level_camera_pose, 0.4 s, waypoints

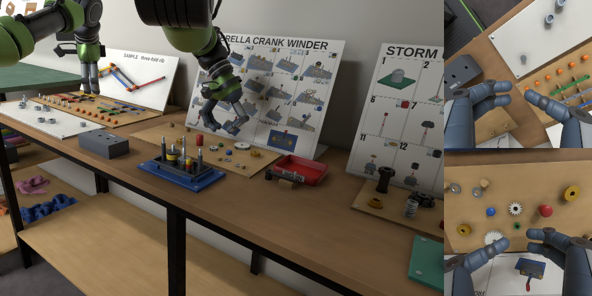R 14 256 760, 0 100 0, -85 0 53, 24, tips 0 -21 129, 12 20 131, -12 20 130. L -359 193 862, 0 100 0, -30 0 95, 17, tips 0 18 129, 12 -17 131, -12 -17 131. Base. Camera 302, 2 37 93, 100 -5 0
R504564440500600500415500553024t500500500i500500500m500500500 L410548465500600500470500595017t500500500i500500500m500500500 B500500500

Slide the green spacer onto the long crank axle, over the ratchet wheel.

R504565440500600500417500556024t500501500i500499500m500500501 Lt500499500
